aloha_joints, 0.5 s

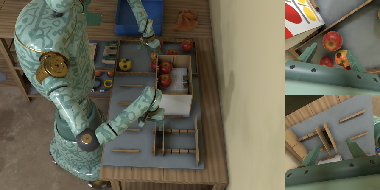R joints 56 53 -46 105 121 -135 10, 453 -320 206, -1 0 -100, -99 16 1, 78. L joints 81 49 -100 112 84 -78 137, 455 204 113, 23 -7 -97, -68 70 -21, 84. Torso joints 378. Base. Camera 483 -1120 1454, -5 61 -79, 100 5 -2
[1.415, 0.864, -1.741, 1.962, 1.465, -1.359, 2.386, 0.77, 0.980, 0.932, -0.801, 1.836, 2.116, -2.352, 0.170, 0.71, 0.378, 0.000, 0.000, 0.000]

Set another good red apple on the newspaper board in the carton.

[1.345, 0.819, -1.746, 1.878, 1.392, -1.296, 2.355, 0.77, 0.980, 0.932, -0.801, 1.835, 2.116, -2.353, 0.170, 0.71, 0.378, 0.000, 0.000, 0.000]
